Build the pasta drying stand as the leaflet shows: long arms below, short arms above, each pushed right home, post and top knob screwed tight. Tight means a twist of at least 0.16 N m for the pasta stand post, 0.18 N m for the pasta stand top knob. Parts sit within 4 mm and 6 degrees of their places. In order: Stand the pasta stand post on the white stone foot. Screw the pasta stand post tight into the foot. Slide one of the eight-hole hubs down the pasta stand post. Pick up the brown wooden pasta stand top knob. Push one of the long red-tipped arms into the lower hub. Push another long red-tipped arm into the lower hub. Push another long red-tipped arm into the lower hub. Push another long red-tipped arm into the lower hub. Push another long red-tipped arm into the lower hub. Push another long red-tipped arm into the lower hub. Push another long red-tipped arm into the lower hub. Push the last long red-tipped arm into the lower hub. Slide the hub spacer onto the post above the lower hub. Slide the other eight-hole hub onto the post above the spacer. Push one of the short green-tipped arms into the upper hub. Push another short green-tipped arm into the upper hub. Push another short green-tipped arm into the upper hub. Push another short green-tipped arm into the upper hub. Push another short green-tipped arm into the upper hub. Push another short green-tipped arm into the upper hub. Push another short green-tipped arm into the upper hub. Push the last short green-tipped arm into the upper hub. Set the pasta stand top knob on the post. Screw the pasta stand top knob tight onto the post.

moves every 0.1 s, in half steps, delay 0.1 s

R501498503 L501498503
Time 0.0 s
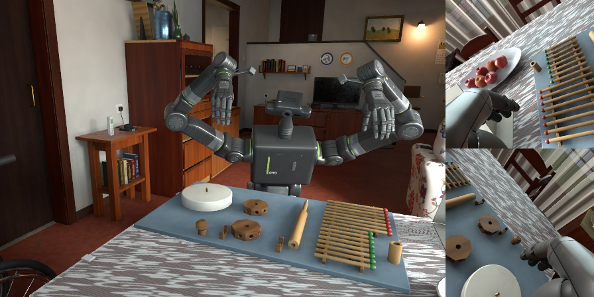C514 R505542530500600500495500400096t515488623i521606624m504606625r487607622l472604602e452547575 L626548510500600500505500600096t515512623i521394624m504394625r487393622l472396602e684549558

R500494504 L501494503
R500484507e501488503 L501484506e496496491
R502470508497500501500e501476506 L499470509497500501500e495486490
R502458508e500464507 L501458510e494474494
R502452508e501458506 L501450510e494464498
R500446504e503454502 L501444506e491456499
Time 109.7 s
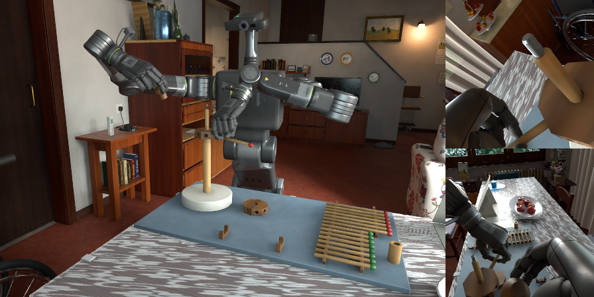C514 R450515503552576538567492426030t515525625i524569625m506569625r490543556l478542551e408512572 L501554493503600497577500563000t518464606i519444607m507455563r490456556l479460552e595526504

L475498487499544502500
L480498490499536502500
L485498493500526500500
L489498495500518500500
L496498500499510502500
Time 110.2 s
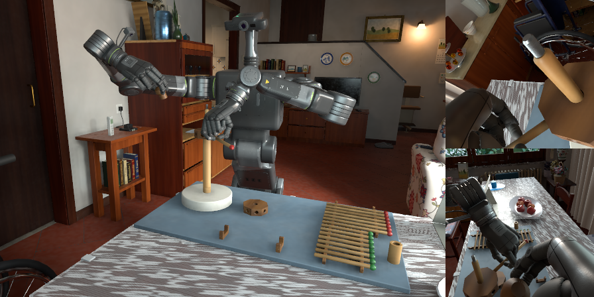C514 R450515503552576538567492426030t515525625i524569625m506569625r490543556l478542551e408512572 L496554490502600496592500539000t518464606i519444607m507455563r490456556l479460552e593527504

hold
L505498503500498500500
L507502504500494500500
L505504503500494500500
L505508503
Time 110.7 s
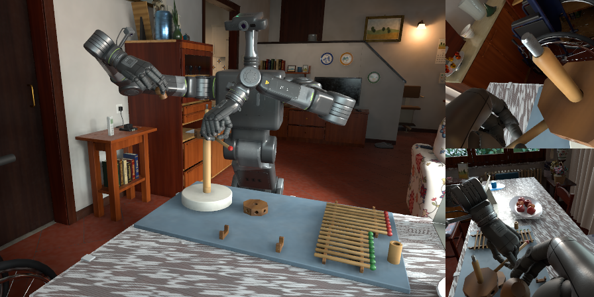C514 R450515503552576538567492426030t515525625i524569625m506569625r490543556l478542551e408512572 L496555490501600496592500540000t518464606i519444607m507455563r490456556l479460552e593528504

L503506502
Rt502512497i499495499
hold
hold
Lt501497499i501503498
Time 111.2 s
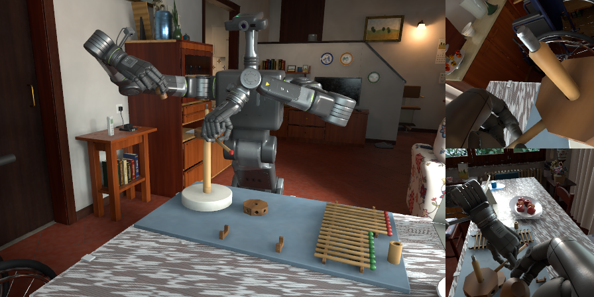C514 R450515503552576538567492426030t516525624i524570625m506569625r490543556l478542551e408512572 L496556490502600496591500540000t518464606i519444607m507455563r490456556l479460552e594528504

Lt500500501i500501500
Lt500501500i500499500
Lt500502500i500499500
Lt500503501i500498500
Rt500511498 Lt500503500i499497500
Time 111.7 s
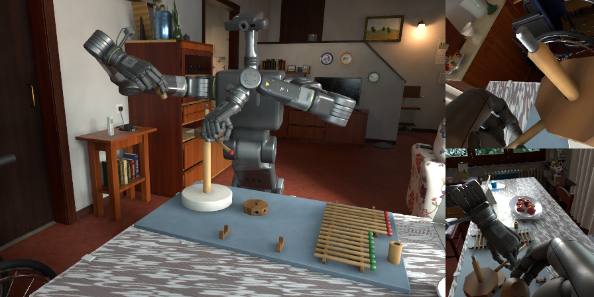C514 R450515503552576538567492426030t516525624i524570625m506569625r490543556l478542551e408512572 L496556490502600496592500540004t518467606i519442608m507455563r490456556l479460552e593528504

Lt500504500i499496499
Lt500501500i499496500m500501504r500502503l500501502
Lm500500506r500501503l500502503
Lm500500506r500502506l500501505
Li500499500m500500506
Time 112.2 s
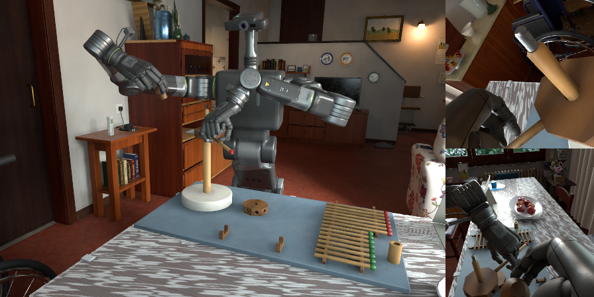C514 R450515503552576538567492426030t516525625i524570625m506569625r490543556l478542551e408512572 L496556490502600496592500540007t518469606i518438608m507456568r490458560l479461555e593528504

Lm500501505
L502484501r500500502l500500502
L503462502m500500502r500500502
L524448503496496502500
L562450506491490506500r500500502l501500501
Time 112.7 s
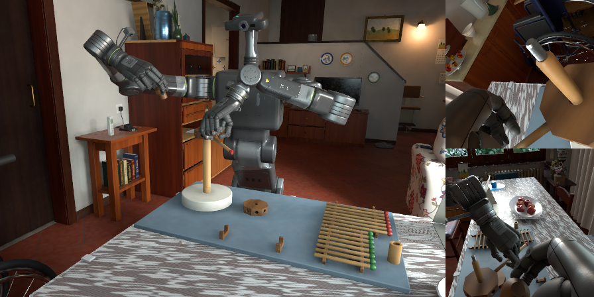C514 R450515503552576538567492426030t516525625i524570625m506569625r490543556l478542551e408512572 L497550490501600495591501541007t518469606i518437608m507457574r490459564l478461559e594526504

L602472508485484512500e609496522
L631502510483482515500
L645530511483480515500r500501501
L645546511487480513500
L638552510490480512500
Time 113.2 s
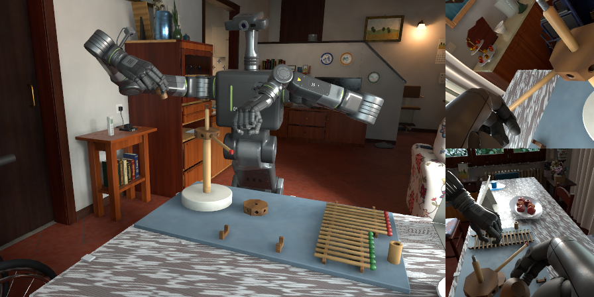C514 R450514503552576538567492426030t516525625i524570625m506569625r490543556l478542551e408512572 L529553492491598481582518554007t518469606i518437608m507457574r490460566l479461559e626530516

L638554507490478512500
L637558509491478511500
L637560509492478512500
L635562508495476511500
Rt499512497 L634564505495476511500
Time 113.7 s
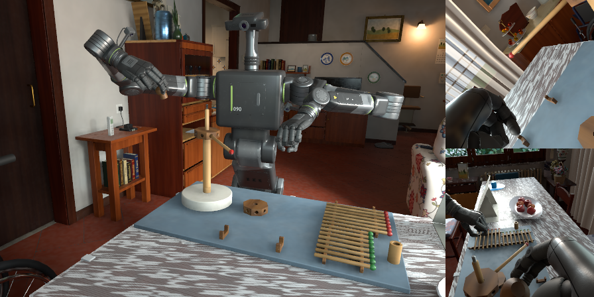C514 R451514503552576538567492426030t516525625i524570625m506569625r490543556l478542551e408512572 L559566493486595473569529566007t518469606i518437608m507457574r490460566l479461559e657526549

L631566503496474510500
L628570503499474509500e531438600
L625574501501474510500e520458581
L624578498501472510500
L616588500503470507500
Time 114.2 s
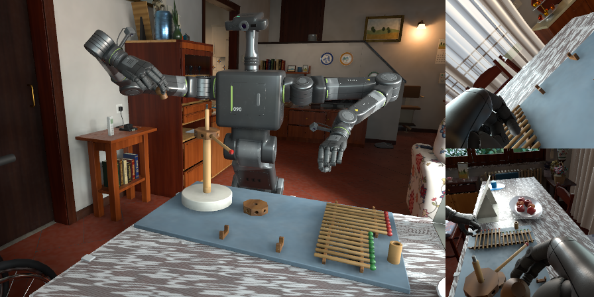C514 R450514503552576538567492426030t515525625i524570625m506569625r490543556l478542551e408512572 L590584493484593468550535579007t518469606i518437608m507457574r490460566l479461559e665513572

L604598500503470507500
L579596498502476504500
L546584498503486502500
L519560500
Rt501512498 L506530502
